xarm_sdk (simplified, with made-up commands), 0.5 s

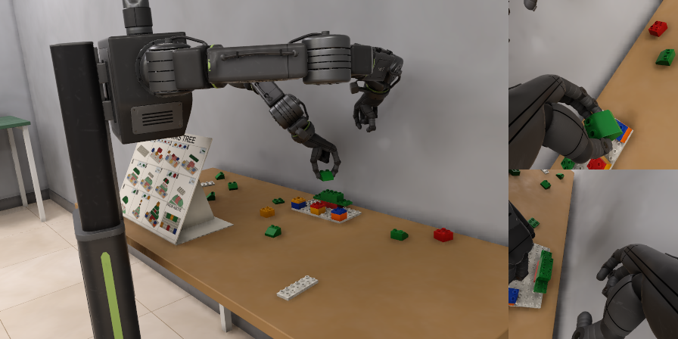R 595 -114 252, 1 0 -100, 17 99 0, 28, tips 13 11 90, 13 67 91, 5 37 62, -8 34 55, -18 33 50. L 481 -96 151, -1 0 -100, -100 9 1, 26, tips 13 -19 104, 20 -58 105, 6 -58 105, -9 -36 47, -18 -35 43. Base. Camera -147 -1202 506, 35 90 -25, 92 -38 -8
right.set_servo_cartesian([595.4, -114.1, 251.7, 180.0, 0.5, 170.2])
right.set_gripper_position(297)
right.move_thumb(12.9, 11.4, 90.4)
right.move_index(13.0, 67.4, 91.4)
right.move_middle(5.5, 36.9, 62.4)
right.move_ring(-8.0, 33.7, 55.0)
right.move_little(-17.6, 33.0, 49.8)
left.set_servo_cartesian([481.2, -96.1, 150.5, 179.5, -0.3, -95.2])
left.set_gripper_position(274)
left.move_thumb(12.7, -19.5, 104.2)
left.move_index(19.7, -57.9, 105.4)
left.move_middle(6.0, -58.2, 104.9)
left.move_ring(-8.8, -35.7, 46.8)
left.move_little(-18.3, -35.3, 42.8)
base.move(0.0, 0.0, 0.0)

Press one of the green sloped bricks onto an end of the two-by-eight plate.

right.set_servo_cartesian([595.5, -113.9, 251.5, 180.0, 0.5, 170.2])
right.move_thumb(12.5, 11.4, 90.7)
right.move_index(12.7, 67.4, 91.3)
right.move_ring(-8.0, 33.7, 55.1)
right.move_little(-17.5, 32.8, 50.0)
left.set_servo_cartesian([575.3, -31.6, 81.9, 180.1, -0.1, -72.4])
left.set_gripper_position(117)
left.move_thumb(14.6, -43.0, 96.9)
left.move_index(18.7, -45.5, 101.1)
left.move_middle(5.1, -45.5, 100.1)
left.move_ring(-9.1, -36.0, 46.4)
left.move_little(-18.0, -35.3, 42.8)
base.move(0.2, 0.0, 0.0)
